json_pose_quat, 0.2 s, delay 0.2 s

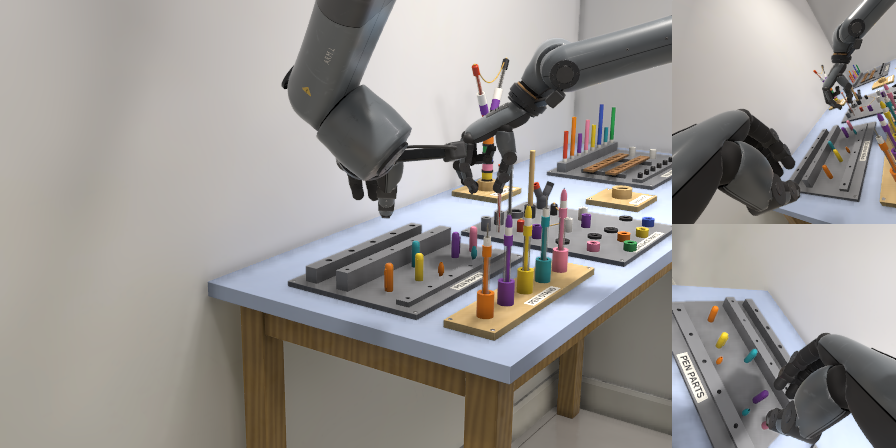R 515 -331 131, 0 -1 -100, 94 34 0, 22, tips 17 27 124, 25 66 125, 6 66 125, -13 41 66. L 487 87 207, 17 -48 -86, -50 71 -50, 14, tips 17 -32 124, 25 -62 124, 6 -62 125, -14 -63 121. Camera -12 1062 491, 48 -83 -28, -87 -50 -1
{"right": {"position": [0.515, -0.331, 0.131], "rotation": [0.003, 0.575, 0.818, -0.003], "gripper": 0.022, "thumb": [0.017, 0.027, 0.124], "index": [0.025, 0.066, 0.125], "middle": [0.006, 0.066, 0.125], "ring": [-0.013, 0.041, 0.066]}, "left": {"position": [0.487, 0.087, 0.207], "rotation": [0.012, -0.275, 0.924, -0.265], "gripper": 0.014, "thumb": [0.017, -0.032, 0.124], "index": [0.025, -0.062, 0.124], "middle": [0.006, -0.062, 0.125], "ring": [-0.014, -0.063, 0.121]}}

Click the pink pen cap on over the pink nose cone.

{"right": {"position": [0.544, -0.361, 0.095], "rotation": [0.003, 0.656, 0.755, 0.001], "ring": [-0.013, 0.040, 0.066]}, "left": {"thumb": [0.017, -0.031, 0.123], "index": [0.025, -0.062, 0.125], "middle": [0.006, -0.063, 0.125], "ring": [-0.014, -0.062, 0.121]}}
